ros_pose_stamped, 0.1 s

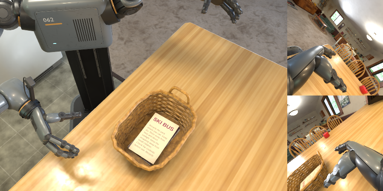R 528 14 138, 4 90 -43, 99 -9 -9, 96, tips 17 -13 122, 29 106 123, 6 107 125, -18 107 121. L 211 518 284, 99 -10 -13, -9 -99 13, 96, tips 17 13 122, 29 -106 123, 6 -107 125, -18 -107 121. Camera 917 174 854, -57 7 -82, 12 99 0
right_pose: {position: {x: 0.5279, y: 0.0140, z: 0.1384}, orientation: {x: -0.639, y: -0.553, z: -0.369, w: 0.387}}
right_gripper: {position: 0.0960}
right_thumb: {thumb_x: 0.0169, thumb_y: -0.0127, thumb_z: 0.1219}
right_index: {index_x: 0.0291, index_y: 0.1060, index_z: 0.1235}
right_middle: {middle_x: 0.0056, middle_y: 0.1070, middle_z: 0.1246}
right_ring: {ring_x: -0.0180, ring_y: 0.1068, ring_z: 0.1211}
left_pose: {position: {x: 0.2107, y: 0.5184, z: 0.2835}, orientation: {x: 0.751, y: 0.012, z: 0.655, w: 0.079}}
left_gripper: {position: 0.0960}
left_thumb: {thumb_x: 0.0169, thumb_y: 0.0127, thumb_z: 0.1220}
left_index: {index_x: 0.0291, index_y: -0.1060, index_z: 0.1235}
left_middle: {middle_x: 0.0056, middle_y: -0.1069, middle_z: 0.1246}
left_ring: {ring_x: -0.0180, ring_y: -0.1070, ring_z: 0.1210}

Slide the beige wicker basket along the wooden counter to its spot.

right_pose: {position: {x: 0.5443, y: 0.0394, z: 0.1095}, orientation: {x: -0.624, y: -0.612, z: -0.332, w: 0.353}}
left_pose: {position: {x: 0.2107, y: 0.5185, z: 0.2834}, orientation: {x: 0.751, y: 0.012, z: 0.655, w: 0.080}}
